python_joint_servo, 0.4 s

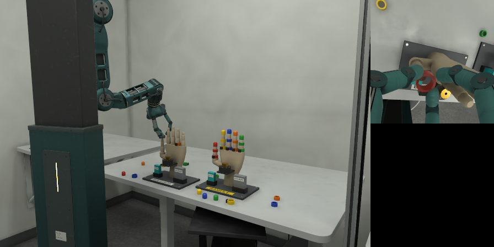R joints 32 -5 113 31 -91 89, 382 -148 208, 16 -29 -94, -54 -82 16, 23, tips 0 -22 152, 13 7 150, -20 11 152. Torso joints 840. Base. Camera -947 -744 459, 93 34 -14, 34 -94 0
arm.servo_j([0.550, -0.088, 1.964, 0.533, -1.586, 1.562])
arm.gripper.move(0.023)
arm.move_thumb(0.000, -0.022, 0.152)
arm.move_index(0.013, 0.007, 0.150)
arm.move_middle(-0.020, 0.011, 0.152)
torso.move(0.840)
base.move(0.000, 0.000, 0.000)

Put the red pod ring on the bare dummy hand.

arm.servo_j([0.548, -0.096, 1.908, 0.532, -1.530, 1.531])
arm.gripper.move(0.008)
arm.move_thumb(0.000, -0.018, 0.151)
arm.move_index(0.014, 0.007, 0.150)
arm.move_middle(-0.014, 0.006, 0.149)
base.move(0.000, 0.000, 0.001)
